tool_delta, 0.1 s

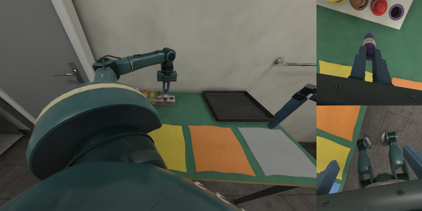R 273 171 89, 0 100 0, 50 0 -87, 110. L 48 369 569, -1 100 0, 100 1 0, 12. Base. Head 60 41. Camera 520, 0 66 75, 100 0 0

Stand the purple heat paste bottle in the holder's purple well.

R500500500500500500500 L518531501500501500488 B500500500 E499500
